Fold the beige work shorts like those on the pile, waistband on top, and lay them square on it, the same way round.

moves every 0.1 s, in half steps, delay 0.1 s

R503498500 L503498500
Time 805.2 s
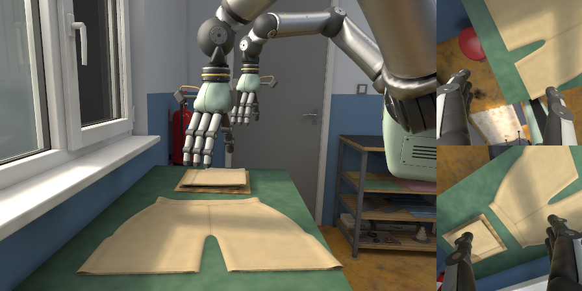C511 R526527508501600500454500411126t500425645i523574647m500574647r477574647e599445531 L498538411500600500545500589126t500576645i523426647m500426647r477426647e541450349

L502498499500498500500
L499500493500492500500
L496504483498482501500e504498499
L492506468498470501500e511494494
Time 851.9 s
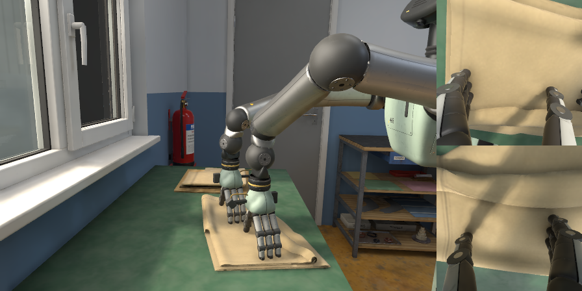C511 R511605497500600500532500405126t500424645i523574646m500574647r477574646e573508530 L528606447501600500468500595126t500576645i523426647m500426646r477426647e555491391

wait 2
R507496502 L504496502
R510494502500500500500i500499501r500500501 L508492504t500499500
R517494505 L518494503
R526496507 L527496504
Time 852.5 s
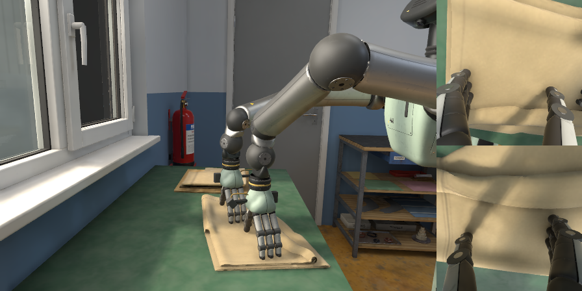C511 R512604497500600500532500405126t500424645i523574647m500574647r477575647e573507532 L529606447501600500468500595126t500575645i523426647m500426646r477426647e555491390

R529498507r500499500 L526498507t500501500
R528500506i500500499 L523498507
R525500505 L525498505
R527498504 L525498505
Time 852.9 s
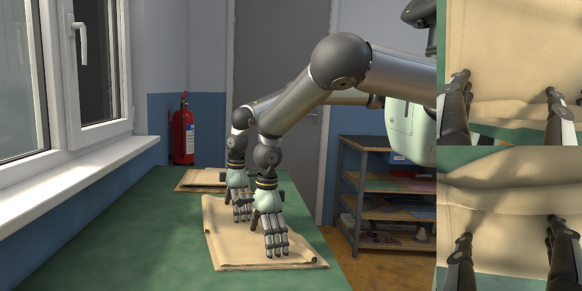C511 R517604498500600500532500405126t500424645i523573647m500574647r477573647e574506539 L535606448501600500468500595126t500576645i523426647m500426646r477426647e555491390

R527498504i500501500 L525498505
R528498506 L525498505
R528498506 L527498504
R528498506 L527498504
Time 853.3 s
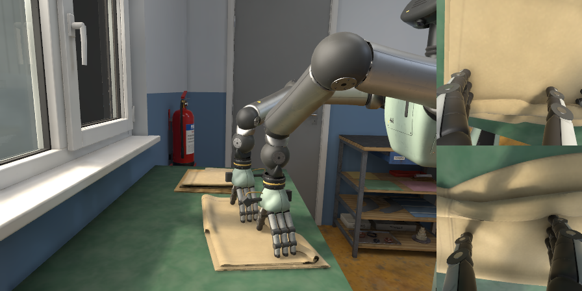C511 R523604499500600500533500405126t500424645i523574646m500574647r477574647e575505545 L540605449500600500468500595126t500576645i523426647m500426646r477426647e555491389

R527500504 L527500504
R525500505 L525500505
R525500505 L525498505
R525498505 L522498505
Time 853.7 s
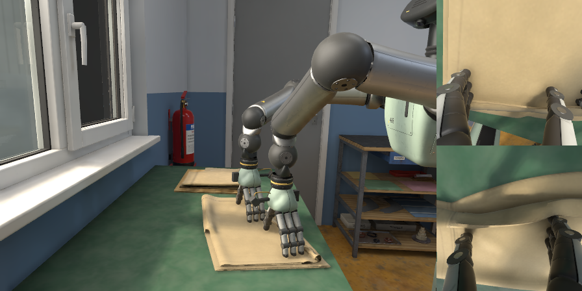C511 R528604500500600500532501405126t500424645i523574647m500574647r477574647e576505550 L545606450501600500468500595126t500576645i523426647m500426646r477426647e555491389

R522498505e502492512 L522498505
R521498504e502492509 L521498504
R518498503e501490507 L518500503
R515500503e501488507 L515500503
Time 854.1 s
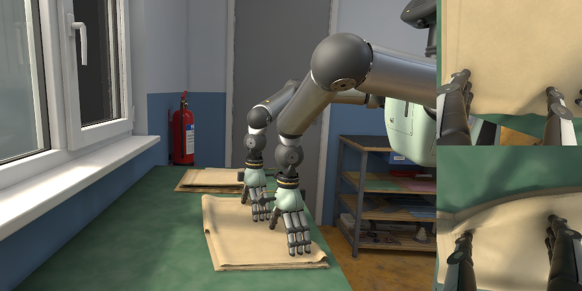C511 R532604501500600500532501405126t500424645i523574647m500574647r477574647e577503553 L549606451501600500468500595126t500576645i523426647m500426646r477426647e555491389

R510498502e500492500 L511498504
R507498502499500498500
R503498500
hold
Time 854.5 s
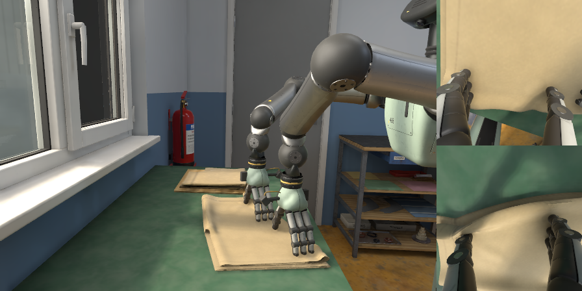C511 R534604502500600500532500405126t500424645i523574647m500574647r477574647e577502554 L551605451501600500468500595126t500576645i523426647m500426646r477426647e555491390

hold
hold
hold
R505498509 L509498495
R508496517501502502500 L517498492500500503500
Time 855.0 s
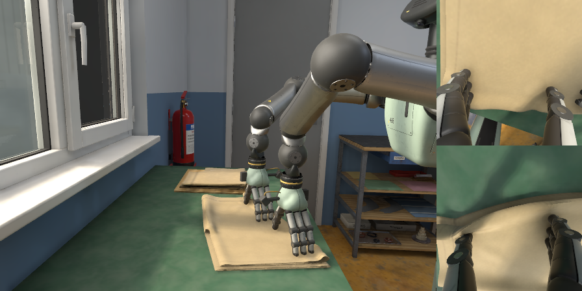C511 R534604502500600500533500405126t500424645i523574647m500574647r477574647e577502554 L551606451501600500468500595126t500576645i523426647m500426646r477426647e555491389

R509496518 L518498491
R511498517 L519498492
R513498516 L518498493
R514498517 L519498492
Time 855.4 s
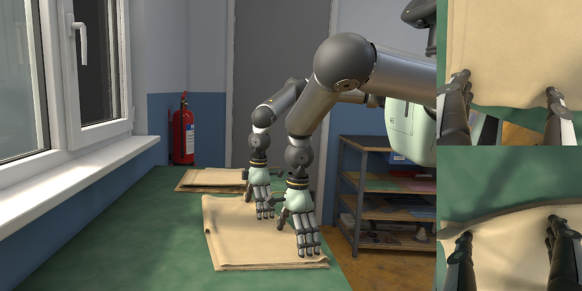C511 R536604506500600500532500405126t500424645i523574647m500574647r477574647e578502558 L555605449499600500468500595126t500576645i523426647m500426646r477426647e556491387

R514498517 L521498494e502496499
R517498515 L521500494
R517498515t500501499 L521498494
R518498513 L522498492
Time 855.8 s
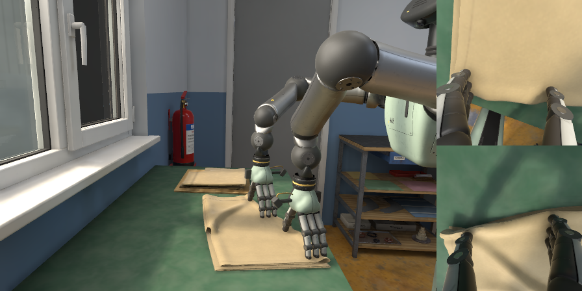C511 R539604509500600500532500405126t500424645i523574647m500574647r477574647e580502562 L559605447499600500468500595126t500576645i523426647m500426646r477426647e556491386

R520498512 L525498493
R523498512 L528498493
R523500512t500499500 L526498494
R523500512 L525498496
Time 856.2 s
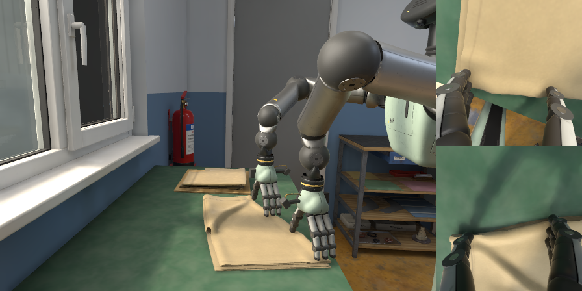C511 R543603512499600500532501405126t500425644i523574647m500574647r477574647e582501566 L564605445499600500468500595126t500576645i523426647m500426646r477426647e557491385

R520498509 L520498496
R518496506 L517498499e499510496
R514494501 L513494500e500514490
R513488500 L511488501e501510492
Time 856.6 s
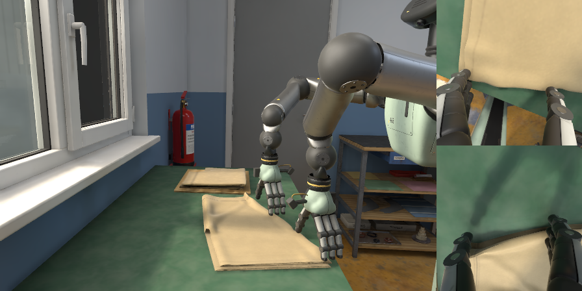C511 R546603513500600500532501405126t500424645i523574647m500574647r477574647e583501569 L568605445500600500468500595126t500576645i523426647m500426646r477426647e557493384

R512480498 L511480501
R512472498 L511474501
R510464497e503474500 L507466505
R507460497e503460497 L507462505
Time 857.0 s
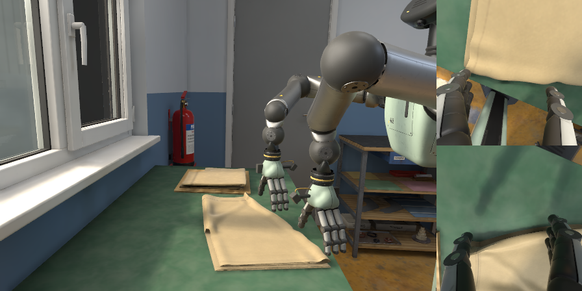C511 R548598513499600501532501405126t500424645i523574647m500574647r477574647e584497570 L569599445500600500468500595126t500576645i523426647m500426646r477426647e557490383

R507456492e503454495 L505458506
R505458491e502464493 L505460506
R505474493e501480494 L504474505
R502490499e499494496
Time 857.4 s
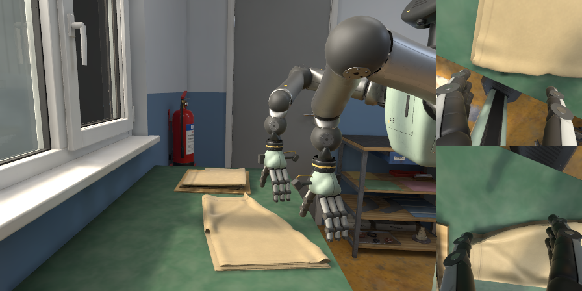C511 R549590511499600501532501405126t500424645i523574647m500574647r477574647e585490569 L570592447499600500468500595126t500576645i523426647m500426646r477426647e559485383

hold
hold
hold
hold
R504498499497500500500t500504500i500496500m500496500r500497500 L476496502500502500500t500496500i500504500m500504500r500504500
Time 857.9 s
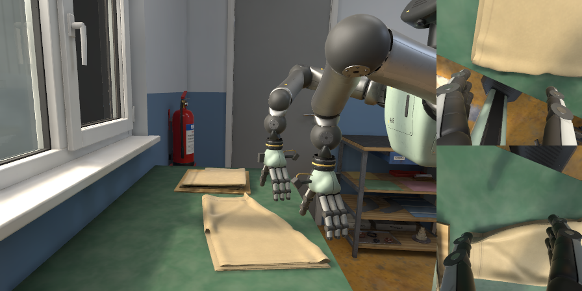C511 R549590511500600501532501405126t500424645i523574647m500574647r477574647e585489569 L570592447500600500468500595126t500576645i523426647m500426646r477426647e559485383

R506498498t500508500i500493500m500493500r500493500 L447492504499506498500t500493500i500507500m500507500r500507500
R503500495t500510500i500490500m500490500r500490500 L437492505500506500500t500490500i500510500m500510500r500510500
R504500492500502500500t500511500i500490500m500490500r500490500 L438492506500504500500t500489500i500510500m500510500r500510500
R504498489t500509500i500489500m500489500r500490500 L441494507500504500500t500490500i500511500m500511500r500511500
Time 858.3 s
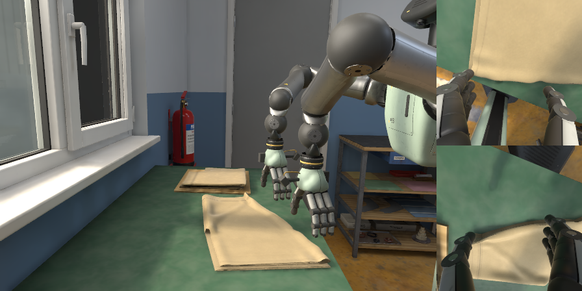C511 R549590510500600499532499405115t500433645i523566647m500565647r477565647e584490569 L559591447500600500471500596116t500568645i523435647m500434647r477435647e559485382

R504498489500502500500t500508500i500489500m500489500r500490500 L442494508500506500500t500492500i500511500m500511500r500511500
R504498486500504500500t500506500i500489500m500490500r500490500 L445496508500506500500t500494500i500511500m500511500r500511500
R504500486500504500500t500506500i500496500m500496500r500491500 L446496510501506502500t500494500i500504500m500504500r500504500e495494519
R505500483500504500500t500506500i500496500m500496500r500497500 L446496510501506502500t500494500i500504500m500504500r500504500
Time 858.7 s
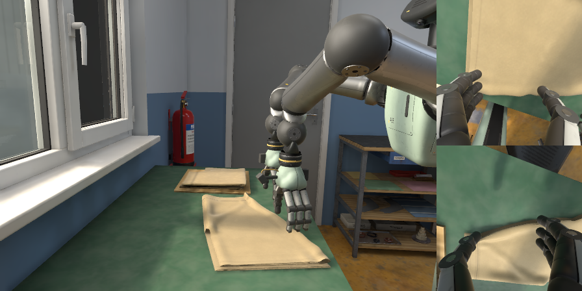C511 R550590507500600500529500404094t500441645i523553647m500553647r477554647e583490567 L546590449501600500475500597094t500559646i523447647m500447647r477447647e558484385

R503498482t500507500i500497500m500496500r500497500 L448496512501504502500t500493499i500503500m500503500r500503500
R503498482500504500500t500504501i500496500r500497500 L450498512500504500500t500501500r500502500
R503498482500504500500t500498500i500500499m500500499r500500499 L452498513498506501500t500489500i500509500m500509500r500509500
R502498477500504500500t500500499i500499500m500499500r500499500 L450498515498506501500t500500499i500501500m500501500r500501500
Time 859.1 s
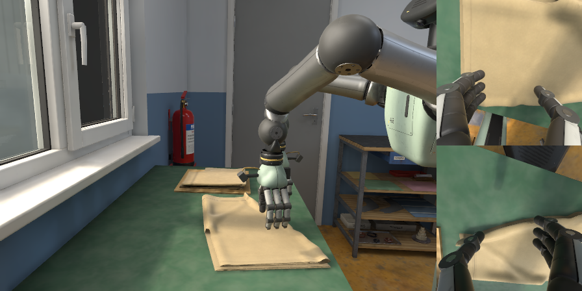C511 R550590503500600500527500404085t500447646i523550647m500549647r477549647e582491564 L534590451501600500479500598087t500554646i523450647m500450647r477450647e556484390

R503500472498506501500t500502499m500500499 L451500516501506502500t500496500
R502502465498506501500t500514499i500493500m500493500r500493500 L451502519501508502500t500500499
R503502459500506500500t500502500i500499500m500499500r500499500e486500460 L450504520500508500500
R501504453500508500500t500504500i500498500m500498500r500499500e485490450 L450504525500508500500
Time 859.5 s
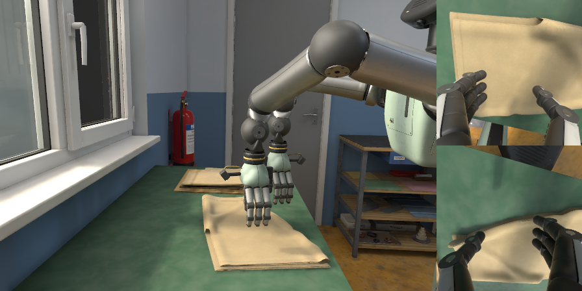C511 R550590496500600499523499403078t500451645i523547647m500547646r477547647e579491558 L522591455501600500484500599082t500551645i523452647m500451647r477451647e554486398

R500504449500508500500t500497500i500503500m500503500r500503500e486486444 L450506525501508502500
R500504449500508500500m500502500e487496449 L453506525500508503500
R500506446498508501500e487508449 L458508524498506501500
R500508449498508501500 L464508522500506500500
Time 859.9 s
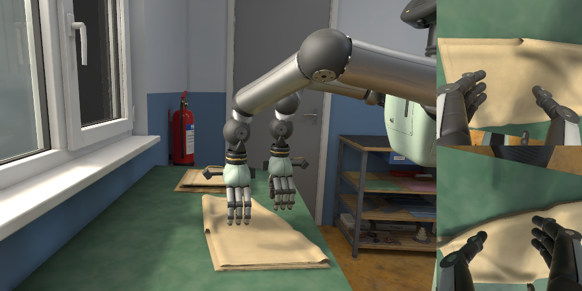C511 R550592485500600500516500401080t500450645i523548647m500548647r477548647e577490546 L511592460501600500490500600081t500550645i523451647m500451647r477451647e552488408

R499508452500508500500 L468508521501506502500
R500508456501506502500 L477510516
R500508459500504503500 L483510511
R500510469498504501500 L489510509
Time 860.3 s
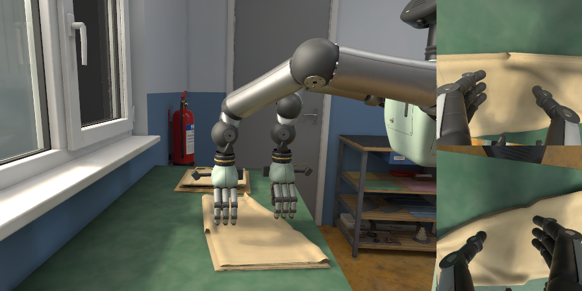C511 R549594475500600500511500401081t500450645i523549647m500548647r477549647e575493537 L504595464501600500493500600081t500550645i523451647m500451647r477451647e551491415

R499510480500504500500 L495510507
R500510487500504500500 L498512507
R501512492 L497514505
R501514494500502500500 L497516503
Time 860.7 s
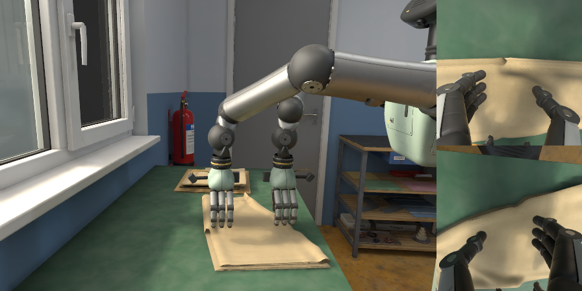C511 R549596470500600500508500400081t500450645i523549647m500548647r477549647e574495533 L502598465500600500493500600081t500550645i523451647m500451647r477451647e551493418

R502516496 L498516504
R502516496498502501500 L500516503
R502514499 L501516502
R501508502 L503510500
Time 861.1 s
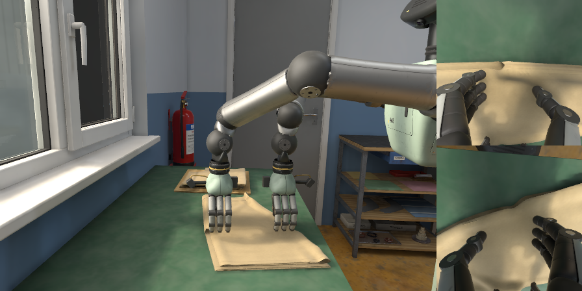C511 R549600469500600499507499400081t500450645i523549647m500548647r477549647e574498532 L502602466500600500493500600081t500550645i523451647m500451647r477451647e551496419

hold
hold
hold
R503500500
R503504500 L501502502
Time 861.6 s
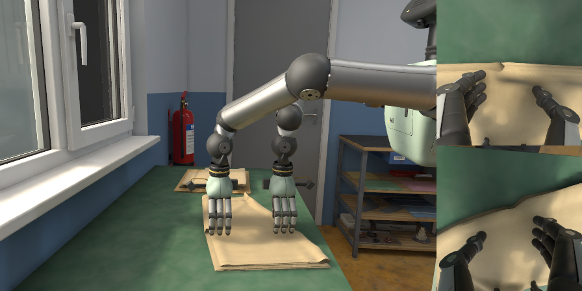C511 R548601469500600499507499400081t500450645i523549647m500548647r477549647e574498532 L502603466500600500493500600081t500550645i523451647m500451647r477451647e551496419

R501506502 L501506502
R501504502 L503506500500502500500
R504504502 L503506500
R504504502 L503506500
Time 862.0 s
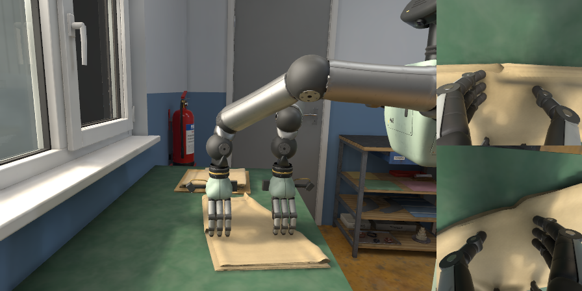C511 R548602469500600499507499400081t500450645i523549647m500548647r477549647e574499532 L501604466500600500494500600081t500550645i523451647m500451647r477451647e551497419

R503504500 L504504502
R501506502 L504504502
R501506502 L503506500
R503504500 L503506500
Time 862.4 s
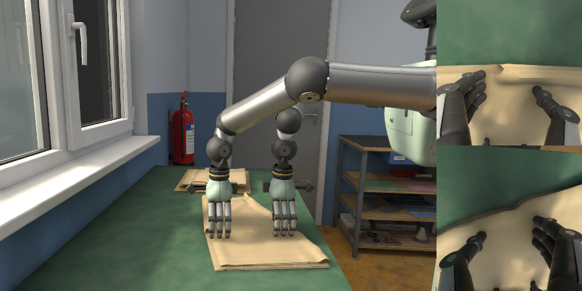C511 R549604469500600499507499400081t500450645i523549647m500548647r477549647e574500531 L502606466500600500494500600082t500550645i523451647m500451647r477451647e551498420

R503504500 L503504500
R503506500 L503506500
R501506502
R501506502 Lm500501500
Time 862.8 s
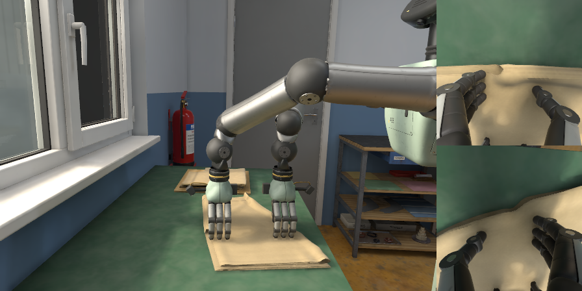C511 R549605469500600499507499400081t500450645i523549647m500549647r477549647e574501532 L502607466500600500494500600082t500550645i523451647m500450647r477451647e551499420

Lr500501500
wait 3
Rt500504500i500496500m500496500r500497500 L503506500t500497500i500503500m500504500r500503500
Rt500508500i500493500m500493500r500493500 Lt500493500i500506500m500507500r500507500
Rt500511500i500490500m500490500r500490500 Lt500490500i500510500m500510500r500510500
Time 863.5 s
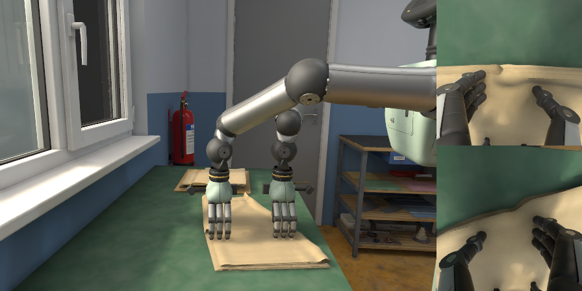C511 R549605469500600499507499400078t500451645i523548646m500547646r477547647e574501532 L502607466500600499494501600080t500549645i523453647m500452646r477452646e551499421

Rt500511500i500488500m500488500r500488500 Lt500489500i500512500m500512500r500512500
Ri500488500m500488500r500488500 Lt500491500i500512500m500512500r500512500
Rt500507500i500488500m500488500r500488500 Lt500492500i500512500m500512500r500512500
Rt500509500i500488500m500488500r500488500 L503504500t500491500i500512499m500512500r500512500
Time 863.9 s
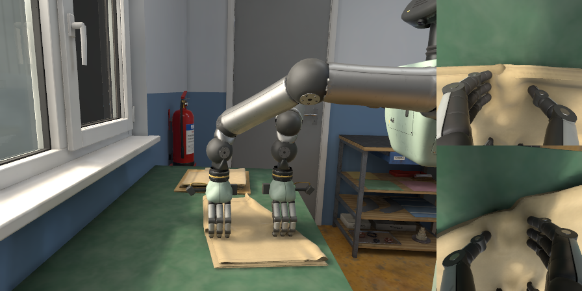C511 R549605469500600498507499400059t500459645i523536646m500536646r477536647e574501532 L502607466500600500494500600060t500541645i523465647m500463646r477463646e551499420

Rt500511500i500494500m500495500r500495500 Lt500489500i500505499m500510500r500511500
Rt500511500i500495500m500495500r500495500 L503506500t500488500i500505500m500505500r500505500
Rt500505500i500496500m500496500r500496500 Lt500495500m500504500r500504500
Rt500505500 Lt500495500r500503500
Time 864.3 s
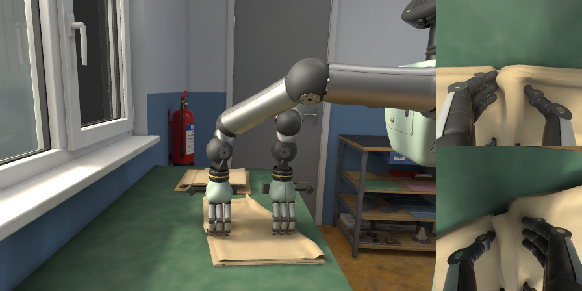C511 R548605469500600499507499400044t500468645i523529646m500530646r477530647e574501532 L502607466500600500494500600045t500533645i523472647m500470646r477470646e551499420

Rt500512497i500494499m500494499r500494499 Lt500499500i500501500m500501500r500501500
Rt500523493i500489498m500489498r500488498 Lt500487497i500506499m500506499r500506499
Rt500526491i500487497m500486497r500486497 Lt500476493i500512497m500512498r500512498
Rt500517494i500490498m500490498r500489498 Lt500471490i500515496m500515497r500515497
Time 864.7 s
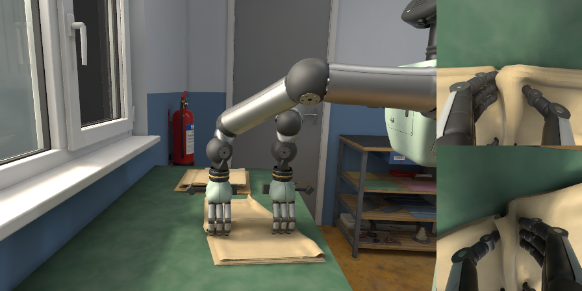C511 R548605469500600499507499400019t500484641i523520645m500521645r477521645e574501532 L502607466500600500494500600033t500526644i523476646m500475646r477475646e551499420

Rt500505499i500495500m500494500r500494499 L503504500t500479493
Rt500497503m500498501r500498501 Lt500491498i500507499m500507499r500507499
R504504502t500495504i500501502m500500501r500500501 L503502500t500501503i500502501m500503501r500503501
Rt500495503m500500501r500500501 L503504500t500504503m500502501r500501501
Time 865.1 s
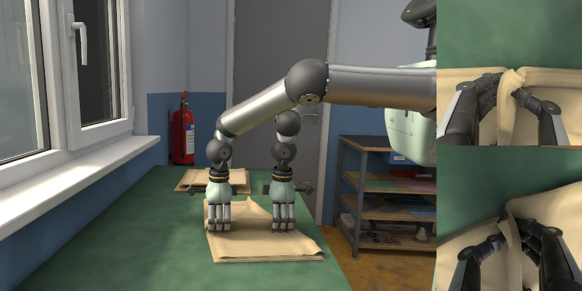C511 R548605469500600499507499400011t500488641i523516644m500516645r477516645e574501531 L502607466500600500494500600010t500511640i523485644m500483645r477484644e551499420

R503504503t500496502 L503506500t500505503i500500501m500501501r500500501
Rt500496502r500501501 Li500500501r500500501
R503506503t500496502m500501501 Lt500504502m500500501
Ri500502501r500501501 Lt500504502i500499501r500499501
Rt500497501 Lt500504502
L503506500
Lm500499501
L503506500r500499501
R503504503t500498501m500502501 Lt500503502
